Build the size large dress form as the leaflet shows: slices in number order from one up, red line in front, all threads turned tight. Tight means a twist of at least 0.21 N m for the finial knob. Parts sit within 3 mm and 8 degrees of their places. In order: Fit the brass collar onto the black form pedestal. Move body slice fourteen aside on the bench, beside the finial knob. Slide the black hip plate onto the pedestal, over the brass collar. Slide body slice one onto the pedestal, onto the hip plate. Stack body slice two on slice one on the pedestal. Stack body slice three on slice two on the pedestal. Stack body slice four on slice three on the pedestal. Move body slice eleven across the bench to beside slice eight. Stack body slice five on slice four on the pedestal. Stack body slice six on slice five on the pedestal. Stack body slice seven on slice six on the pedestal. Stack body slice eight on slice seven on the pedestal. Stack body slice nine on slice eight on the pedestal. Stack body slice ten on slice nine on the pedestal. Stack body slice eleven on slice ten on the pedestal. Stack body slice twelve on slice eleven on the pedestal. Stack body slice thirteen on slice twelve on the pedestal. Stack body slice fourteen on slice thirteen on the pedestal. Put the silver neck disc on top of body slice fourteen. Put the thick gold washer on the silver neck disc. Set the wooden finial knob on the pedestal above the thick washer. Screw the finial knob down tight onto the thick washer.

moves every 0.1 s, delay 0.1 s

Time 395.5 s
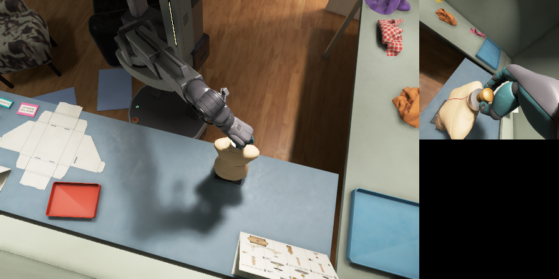C570 R529737336499600499596501471030t515525622i524569623m507570623r491531578l482532569e488697359

R498499500501495499500t501512497i499492499m500494499r500499497l501500499
R499499500501512499500t502518494i499488498m499491497r500499496l502499496
R498499500501532500500t501513496i499491498m499494498
R498500500500547500500r500499496l502499496
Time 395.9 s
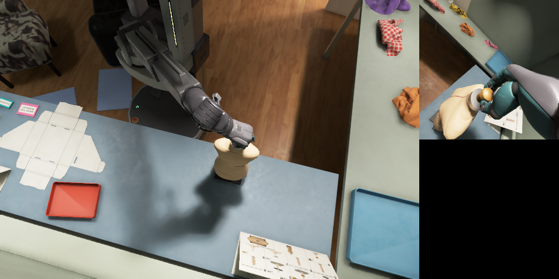C570 R529737335500600500599500483025t514527622i524567623m506567622r491531576l482532568e488697355

R498499500499554500500t502510497i499493498m500497499r500499496l501499496
R498499500499556500500t502508498i499494499m501498499r500499496
R498499500499557500500t503509498i499493499r500499496l501500496
R498498500499556500500t503510497m500496499r500499496l501500496
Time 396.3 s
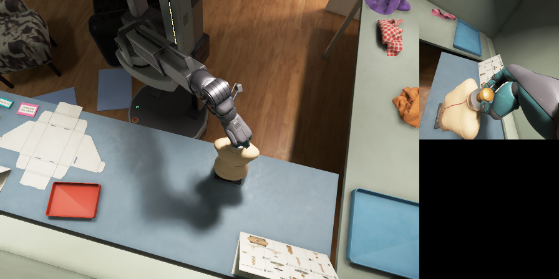C570 R529737336500600501561501421025t514527621i525567623m506567622r492530572l483530563e494698372

R499498500499556500500t503510498m500496499r500499496
R499499500499556500500t502508498m500497500r500499496l500500497
R499499499499556500500t502507499i498494499m500499500r500499496
R499498499500554501500t502505499i499496500r500500498l500501500
